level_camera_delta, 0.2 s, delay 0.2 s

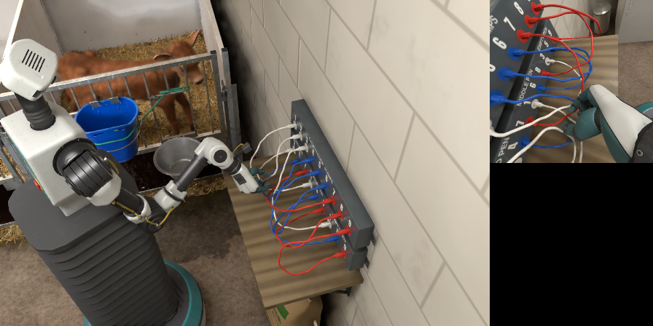R 8 1205 1011, 61 59 53, 23 51 -83, 12, tips 15 27 125, 15 65 125, 6 44 74, -10 40 66, -21 39 60. Base. Camera 1350, -4 74 67, 100 5 0

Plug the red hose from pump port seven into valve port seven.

R501500501500500500499t500500500i500500500m500500501r500500499l500500500 B500500500
